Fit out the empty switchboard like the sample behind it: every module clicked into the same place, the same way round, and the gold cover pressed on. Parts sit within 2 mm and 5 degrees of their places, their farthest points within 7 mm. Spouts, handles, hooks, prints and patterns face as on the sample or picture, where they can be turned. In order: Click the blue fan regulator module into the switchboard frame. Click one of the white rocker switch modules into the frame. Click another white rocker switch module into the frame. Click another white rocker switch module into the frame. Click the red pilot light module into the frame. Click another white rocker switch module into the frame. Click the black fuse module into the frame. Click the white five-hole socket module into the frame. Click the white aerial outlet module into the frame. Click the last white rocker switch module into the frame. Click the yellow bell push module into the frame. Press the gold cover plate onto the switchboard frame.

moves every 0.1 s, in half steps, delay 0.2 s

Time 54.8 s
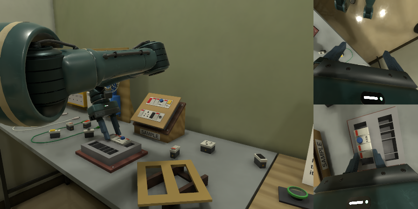C513 R462572429537588469436500423041e498501402 L355524402500600500400500499110e281484391

R500498500500500500509
R494488506
R486474519501498502500
R471472540504494507500
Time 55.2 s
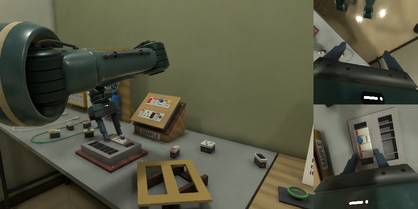C513 R462572429537588469436500423051e498501402 L355524402500600500400500499110e281484391

R456478557508490509500
R444486572510486512500
R438492581511484517500
R437496583512484518500e449500528
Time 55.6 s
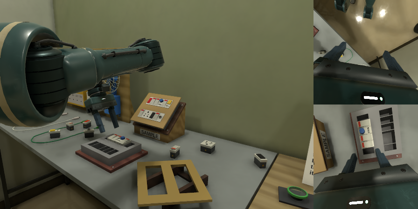C513 R456566437534590474439500420056e493499405 L355524402500600500400500499110e281484391

R435500584513484520500e446502527
R434500585513484520500e444508527
R434504585512484518500e440516525
R435506584510484520500e434518523
